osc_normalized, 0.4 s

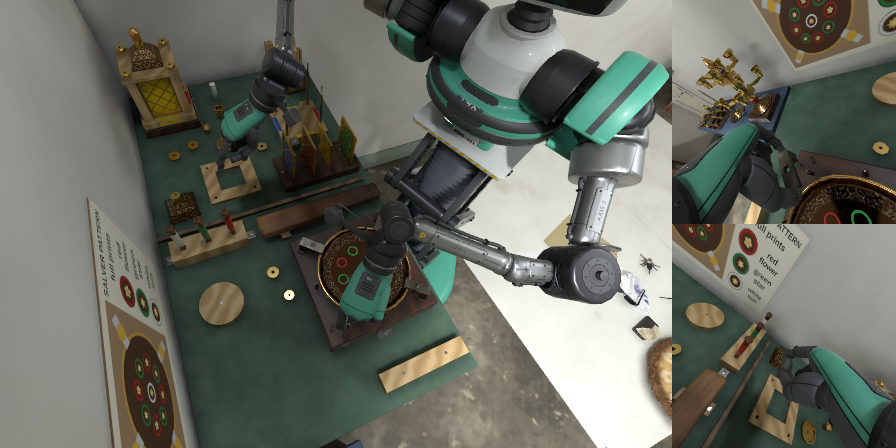R 499 -296 191, -1 -1 -100, 93 -37 0, 0, tips 33 78 95, 28 110 121, 5 40 64, -10 37 58, -22 37 54. L 567 108 146, -1 0 -100, -93 -37 1, 36, tips 15 -11 124, 15 -78 125, 6 -45 63, -11 -43 56, -22 -42 51. Base. Camera 755 188 805, -40 -31 -86, -71 70 8

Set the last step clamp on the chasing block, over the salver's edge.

[0.000, 0.000, 0.000, 0.000, 0.000, 0.000, 0.99, 0.000, 0.000, 0.000, 0.000, 0.000, 0.000, 0.000, 0.000, 0.000, 0.000, 0.000, 0.000, 0.000, 0.000, 0.000, 0.005, -0.011, -0.097, -0.009, -0.005, 0.026, 0.58, -0.001, 0.004, 0.006, -0.007, 0.001, -0.001, 0.000, 0.000, 0.000, 0.000, 0.000, 0.000, 0.000, 0.000, 0.000, 0.000, 0.000, 0.000]
